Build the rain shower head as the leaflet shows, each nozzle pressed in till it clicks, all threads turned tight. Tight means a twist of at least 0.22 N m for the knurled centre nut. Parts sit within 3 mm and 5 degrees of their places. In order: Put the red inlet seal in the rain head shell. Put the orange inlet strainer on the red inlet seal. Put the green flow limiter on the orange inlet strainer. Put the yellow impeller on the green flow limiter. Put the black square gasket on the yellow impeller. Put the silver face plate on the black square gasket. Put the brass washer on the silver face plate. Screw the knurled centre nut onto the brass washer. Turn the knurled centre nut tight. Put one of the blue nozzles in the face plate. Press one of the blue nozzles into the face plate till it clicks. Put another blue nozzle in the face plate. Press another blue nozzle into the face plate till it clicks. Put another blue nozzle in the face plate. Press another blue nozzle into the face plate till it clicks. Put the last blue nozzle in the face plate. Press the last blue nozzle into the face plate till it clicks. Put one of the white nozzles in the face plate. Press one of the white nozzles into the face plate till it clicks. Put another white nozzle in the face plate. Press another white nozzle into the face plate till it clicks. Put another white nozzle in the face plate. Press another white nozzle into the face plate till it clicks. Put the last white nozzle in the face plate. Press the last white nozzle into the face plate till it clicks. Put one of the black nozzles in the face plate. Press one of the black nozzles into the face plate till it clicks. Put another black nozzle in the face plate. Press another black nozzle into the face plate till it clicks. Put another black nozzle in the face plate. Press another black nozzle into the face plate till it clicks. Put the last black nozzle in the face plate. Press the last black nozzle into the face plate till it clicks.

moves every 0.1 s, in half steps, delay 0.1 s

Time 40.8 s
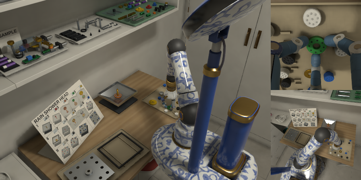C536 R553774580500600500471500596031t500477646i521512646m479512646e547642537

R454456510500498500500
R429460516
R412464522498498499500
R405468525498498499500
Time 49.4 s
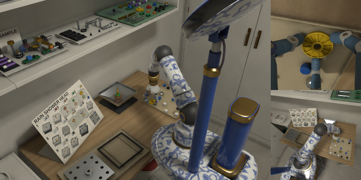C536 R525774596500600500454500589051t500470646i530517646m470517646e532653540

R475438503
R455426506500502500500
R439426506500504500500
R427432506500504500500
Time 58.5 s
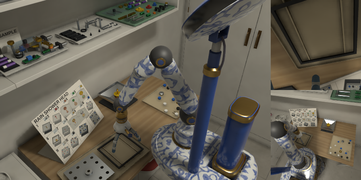C536 R476755487500600500400500502142t500411643i577544643m423544643e522625482

R499538504
R498554506
R498556506498500499500
R499550504
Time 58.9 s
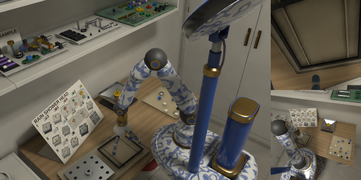C536 R476763488500600500400500503142t500411643i577544643m423544643e515629483

R500542503500498500500
R499534502
R500526500
R500520500t500499499i502501499m498501499
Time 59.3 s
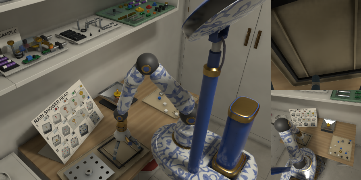C536 R475773489501600500400501502142t500411643i577544643m423544643e507635485

R500512500t500498499m498502499
R500508500t500499499m499501499
Rt500494495i506503495m495503495
Rt500494495i506504495m494503495
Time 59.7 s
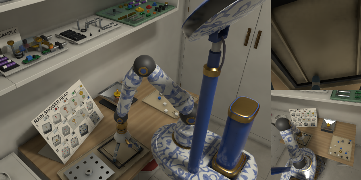C536 R476776489501600500400501502142t500409642i578545642m422545642e505638485

Ri505503496
Rt500496498i504503497m496502497
Rt500495497i505503496
Ri506504496m495503496
Rt500494497i506505495m494504496
Rt500494497i507505495m494505496
R500496500t500493496i508506494m493505495
R500486500m493505494
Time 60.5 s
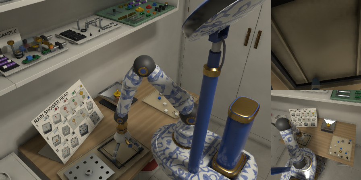C536 R475776489500600500400500502142t500406639i580546639m419546639e505638485

R500474503t500492495i509506493m492506494
R501456518t500491494i510507492m491506493
R498442539
R495442565t500490493i511508491m490507492
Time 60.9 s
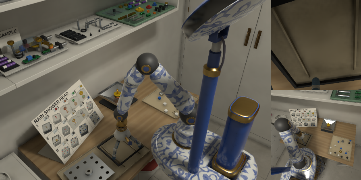C536 R475770490500600500400500502142t500406639i581546639m419546639e509634486

R493446583500498500500t500489493i512508491m489507492
R493448591m489508491
R493446591500498500500t500488493i513509490m488508491
R494448589t500487492i514509489m488508490
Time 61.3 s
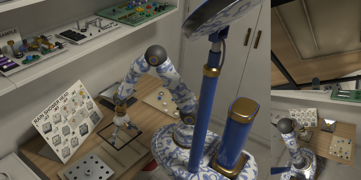C536 R474758507500600499400500500142t500406638i581546639m419546639e519629493

R492448592503498500500i514510489m487509490
R493448593503496500500t500486491i515510488m486509489
R494452592i515511487m485509488
R492460598500498500500t500485490i516511486m485510487
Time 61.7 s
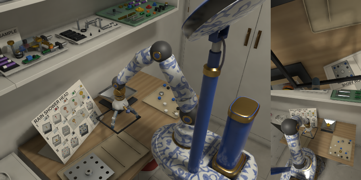C536 R473747527500600500400500498142t500406638i581546639m419547639e524627499

R491470599i516512486m484510487
R491478602502498501500t500484489i517512485m484511486
R491488602502498501500i518513485m483511486
R493500603t500483488i518513484m483511485
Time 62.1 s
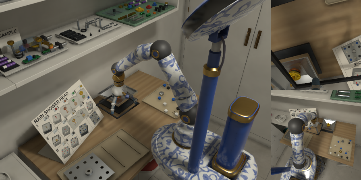C536 R471739549500600500400500497142t500406638i581546639m419546639e524631507

R493510603502498501500i519513483m482512485
R492516605i520514482m482512484
R491520602502498501500i520514481m481512483
R491520602i521514481
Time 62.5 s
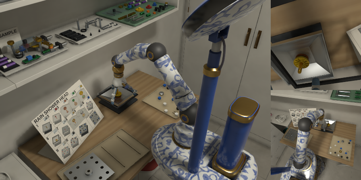C536 R470741572500600499400500495142t500406638i581546640m419547639e520641520

R493520601503498500500i521514480m480513483
R493520596503498500500t500482488i522515479m480513482
R492518582502498501500i523515478m479513481
R495512559i523515477
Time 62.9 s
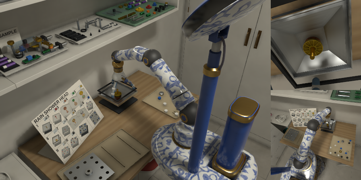C536 R468745593501600499400501494142t500407639i581547640m419547639e516657534

R497508536t500481487i523515474m478513480
Ri524515473m477513479
R498500503t500480486i524515471m477513477
Ri522513474m476513475
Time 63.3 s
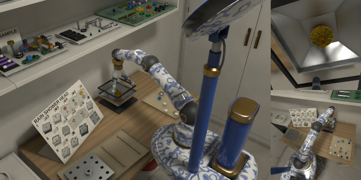C536 R468747602500600499400500493142t500408639i580548642m419548642e515667539

Ri519511476m476512473
Ri517509478m476512472
R500502500i515508479m478511474
R502512501t500479486i515507479m481510476
